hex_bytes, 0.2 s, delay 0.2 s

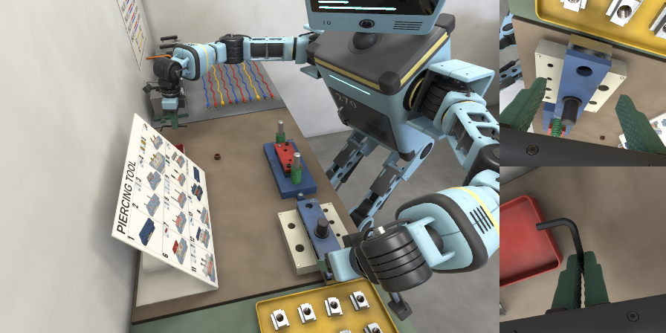R -317 594 928, -11 99 -4, -5 3 100, 6. L 152 559 332, -11 85 51, -97 1 -23, 77. Camera 681, -5 66 75, 100 7 0

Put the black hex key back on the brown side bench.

87484C91A7F779D87EFFF83A7FB82C8167F28114C4
